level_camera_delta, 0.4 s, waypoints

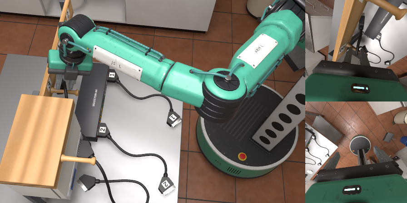R 247 661 1109, 0 100 0, 65 0 76, 110. L -220 854 487, -31 94 -17, 93 33 16, 24. Camera 1209, 3 89 46, 100 -4 0

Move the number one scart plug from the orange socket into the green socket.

R500500500500500500500 L503493502500500500500
